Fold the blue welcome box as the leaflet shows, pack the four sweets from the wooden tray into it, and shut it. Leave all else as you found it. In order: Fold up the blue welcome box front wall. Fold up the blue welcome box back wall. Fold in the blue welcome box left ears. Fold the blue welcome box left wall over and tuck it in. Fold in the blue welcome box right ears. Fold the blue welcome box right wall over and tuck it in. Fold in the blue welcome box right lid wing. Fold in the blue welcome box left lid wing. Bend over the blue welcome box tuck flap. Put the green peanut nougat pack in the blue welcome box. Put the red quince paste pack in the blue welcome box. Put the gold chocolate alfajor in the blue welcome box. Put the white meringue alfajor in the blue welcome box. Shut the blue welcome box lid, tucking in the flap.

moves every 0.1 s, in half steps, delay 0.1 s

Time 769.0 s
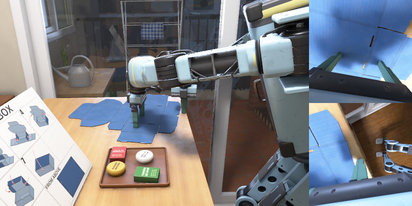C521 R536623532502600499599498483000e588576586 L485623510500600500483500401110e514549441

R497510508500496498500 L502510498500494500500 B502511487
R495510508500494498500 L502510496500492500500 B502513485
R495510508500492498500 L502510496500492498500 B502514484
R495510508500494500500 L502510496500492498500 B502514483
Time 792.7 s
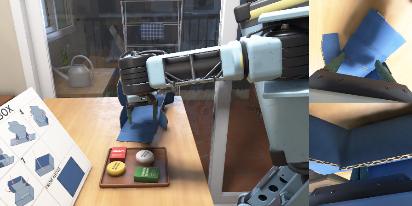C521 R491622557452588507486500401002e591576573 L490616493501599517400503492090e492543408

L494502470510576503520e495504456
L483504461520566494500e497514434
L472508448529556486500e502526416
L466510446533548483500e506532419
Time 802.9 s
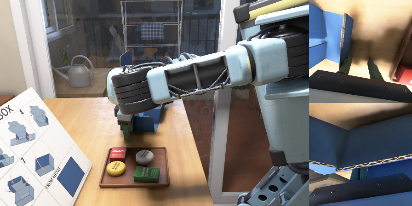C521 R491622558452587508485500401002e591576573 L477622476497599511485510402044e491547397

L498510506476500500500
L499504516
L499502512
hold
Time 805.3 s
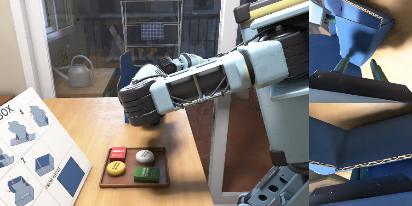C521 R491622558452587507485500401002e591576573 L482604509459574553487553416057e494555403

L498526498448500506487e502462578
L498528494450500506500e508466576
L497526492454500508488e514476571
L497532490458500505500
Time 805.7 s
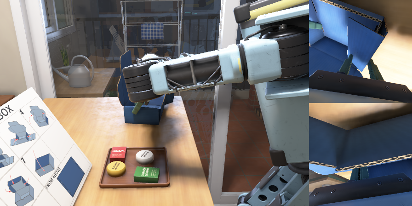C521 R491622558452587507485500401002e591576573 L482609508454585525485520403033e495548419

L497540490464498505493
L498538494476498504500
R502518498 L498538494484500501473
R502514498 L497528490492500503500
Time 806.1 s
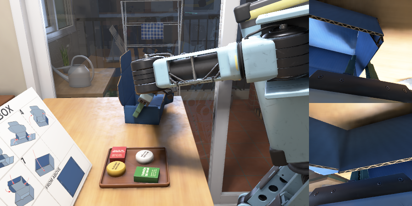C521 R491622558452587507485500401002e591576573 L482615507452587508485501401016e499549428

R502510498 L501520492498500506500
R500506498 L504516496
R500502498 L506516494
R500500498
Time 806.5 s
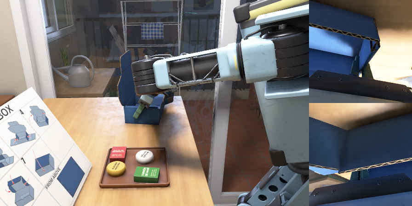C521 R491622558452587507486500401002e591576573 L482616506450586508485500401008e499549428

hold
hold
hold
hold
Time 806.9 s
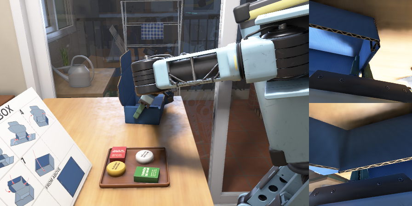C521 R491622558452588507486500401002e591576573 L482616506450586508485500401008e499549428

R502500498
hold
R502500496
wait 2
L504526496494500502508
L504538496488500503500
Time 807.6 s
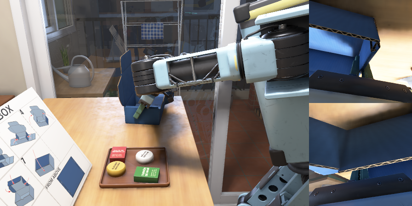C521 R491622557452588507486500401002e591576573 L482616506450586508485500401008e499549428

L502546496488500503508
R500500498 L502550496492500499508
L500544498494498498508
L500546498e511516515
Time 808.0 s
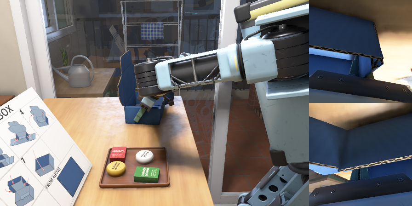C521 R491622557453588507485500401002e591576573 L483620506449586504485496401012e501552430

L498544498496500504508
hold
hold
L496538498497500508500
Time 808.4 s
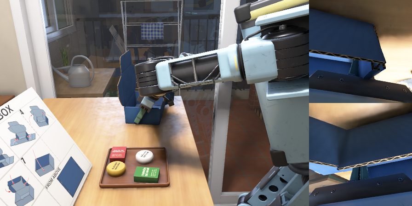C521 R491622557453588507485500401002e590576573 L483621505452587504485496401012e501551430

hold
L494538498
R498500500500498500534 L494538498497500510490
R506486500 L494520500503500510500
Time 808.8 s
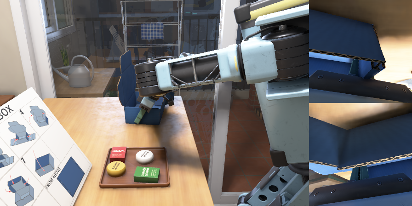C521 R491622557453588507485500401002e590576573 L483621505452588504485496401012e501551430

R518468503 L494496500509500509500
R521448518501488488500 L494488500509500509500
R521430533502472470500 L496490498
R527420542501460456500 L496498480502500502495
